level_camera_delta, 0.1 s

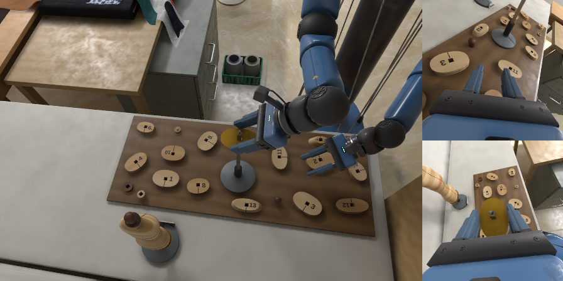R 27 621 348, -73 68 12, 16 0 99, 59. L 237 825 357, -84 52 -14, -26 -15 95, 41. Base. Camera 891, -6 88 48, 100 6 0

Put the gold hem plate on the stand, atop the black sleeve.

R501543500500500500490 L500500500 B500500500
